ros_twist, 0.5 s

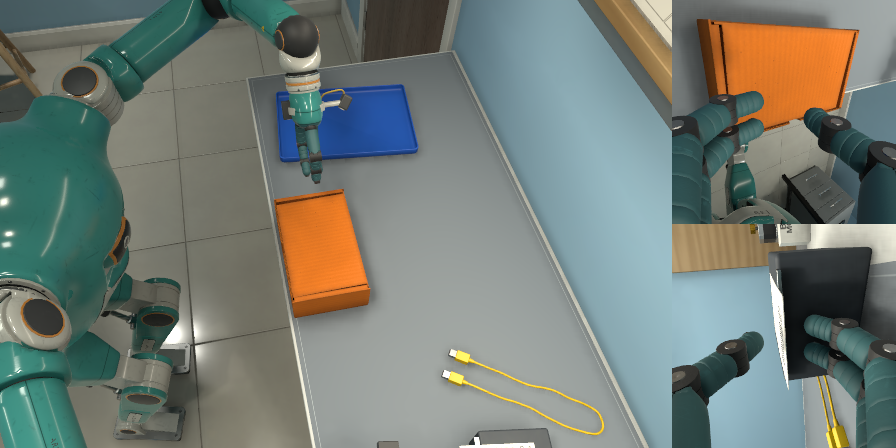R 737 -422 76, 99 1 -13, -13 1 -99, 30, tips 0 -24 145, 12 23 147, -12 23 147. L 519 86 165, 10 -54 -83, 14 -82 55, 30, tips 0 24 145, 12 -23 146, -12 -23 146. Base. Camera 524 -587 991, 3 56 -83, 100 -4 1

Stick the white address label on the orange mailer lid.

right_twist: {linear: {x: 0.000, y: 0.000, z: 0.000}, angular: {x: 0.00, y: 0.00, z: 0.00}}
right_gripper: {position: 0.014}
right_thumb: {thumb_x: 0.000, thumb_y: 0.017, thumb_z: -0.001}
right_index: {index_x: 0.000, index_y: -0.017, index_z: 0.000}
right_middle: {middle_x: 0.000, middle_y: -0.021, middle_z: 0.000}
left_twist: {linear: {x: 0.000, y: 0.000, z: 0.000}, angular: {x: 0.00, y: 0.00, z: 0.00}}
left_gripper: {position: 0.030}
left_thumb: {thumb_x: 0.000, thumb_y: 0.000, thumb_z: 0.000}
left_index: {index_x: 0.000, index_y: 0.000, index_z: 0.000}
left_middle: {middle_x: 0.000, middle_y: 0.000, middle_z: 0.000}
cmd_vel: {linear: {x: 0.000, y: 0.000}, angular: {z: 0.000}}
